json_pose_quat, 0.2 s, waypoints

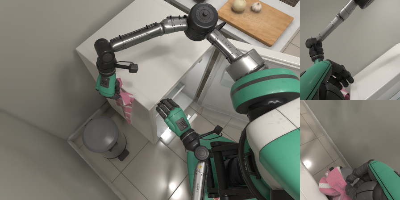R 573 -315 929, -15 -32 -94, 41 84 -35, 0, tips 18 55 118, 23 63 127, 4 46 122, -13 49 122, -27 51 109. L 373 -236 904, 38 -65 -66, -34 57 -75, 39, tips 15 -20 124, 21 -74 125, 4 -74 125, -13 -74 122, -28 -77 109. Camera 425 42 1637, 2 -40 -92, -100 5 -5
{"right": {"position": [0.573, -0.315, 0.929], "rotation": [0.036, -0.219, -0.959, 0.177], "gripper": 0.000, "thumb": [0.018, 0.055, 0.118], "index": [0.023, 0.063, 0.127], "middle": [0.004, 0.046, 0.122], "ring": [-0.013, 0.049, 0.122], "little": [-0.027, 0.051, 0.109]}, "left": {"position": [0.373, -0.236, 0.904], "rotation": [0.105, -0.240, 0.880, -0.397], "gripper": 0.039, "thumb": [0.015, -0.020, 0.124], "index": [0.021, -0.074, 0.125], "middle": [0.004, -0.074, 0.125], "ring": [-0.013, -0.074, 0.122], "little": [-0.028, -0.077, 0.109]}}

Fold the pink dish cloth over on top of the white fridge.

{"right": {"position": [0.550, -0.337, 0.917], "rotation": [0.048, -0.237, -0.948, 0.205], "thumb": [0.021, 0.079, 0.101], "index": [0.019, 0.032, 0.113], "middle": [0.004, 0.043, 0.119]}, "left": {"thumb": [0.015, -0.019, 0.124], "ring": [-0.013, -0.075, 0.121]}}
